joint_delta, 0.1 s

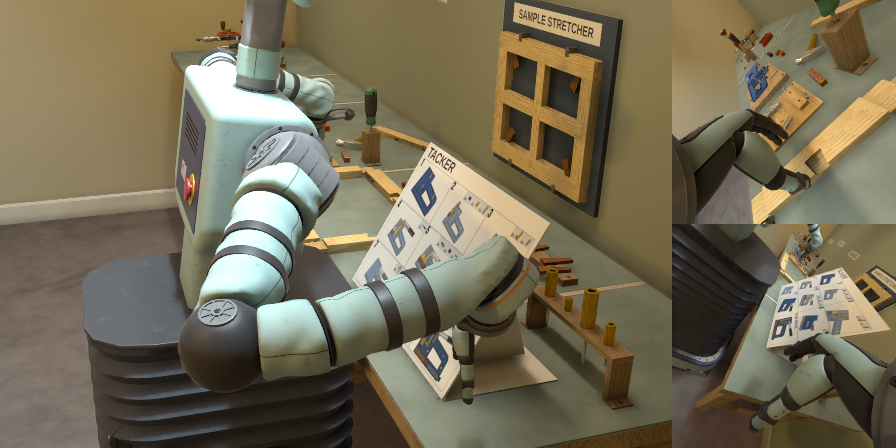R joints -41 61 51 126 145 -101 -34, 221 -420 141, 0 0 -100, 34 94 -1, 81, tips 13 -10 103, 18 89 104, 3 90 105. L joints -5 91 -8 76 78 -75 112, 345 742 66, 1 0 -100, 0 -100 0, 54, tips 13 -6 105, 17 -72 105, 4 -72 105. Torso joints 211. Base. Camera -181 -1213 693, 26 89 -37, 96 -28 0

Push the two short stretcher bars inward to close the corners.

Rt500500500i500500500 L496505504500507499498501t500499500i500499500m500499500 B500500500
